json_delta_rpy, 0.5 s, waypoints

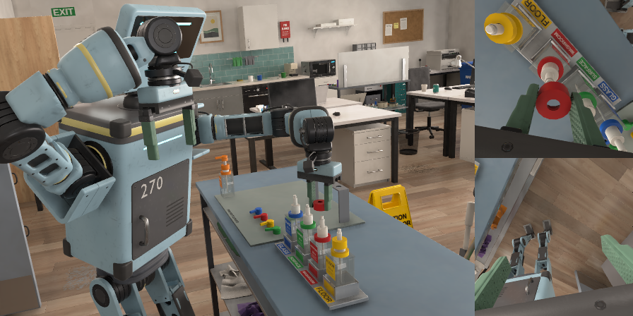R 361 -269 1335, 0 0 -100, 0 -100 0, 110. L 517 137 1076, -1 0 -100, -98 21 1, 37. Base. Camera 886 -921 1515, -49 84 -25, 87 48 -9

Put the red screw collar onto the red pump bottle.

{"right": {"position": {"x": -0.1, "y": 0.2, "z": 0.0}}, "left": {"position": {"x": 8.8, "y": -30.8, "z": -12.8}, "rotation": {"roll": 0.3, "pitch": -0.4, "yaw": 14.0}, "grip": 0.25}}
